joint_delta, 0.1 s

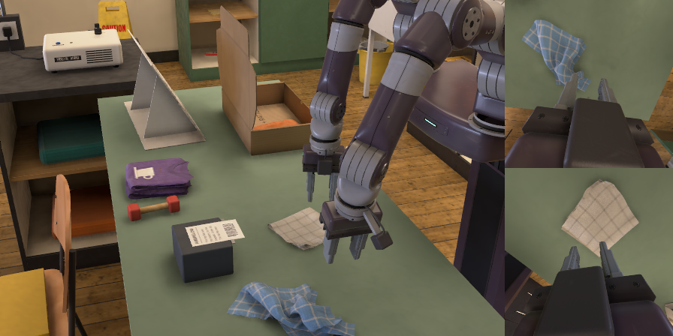R joints -33 36 37 88 -3 18 -37, 384 19 84, 3 0 -100, 96 -29 3, 40. L joints 27 42 22 80 20 46 -133, 461 333 152, -1 -28 -96, -100 1 0, 41. Torso joints 807. Base. Camera 847 1189 815, -22 -86 -47, -97 25 -1

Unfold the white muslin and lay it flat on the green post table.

R500498509510493478425500 B500500500
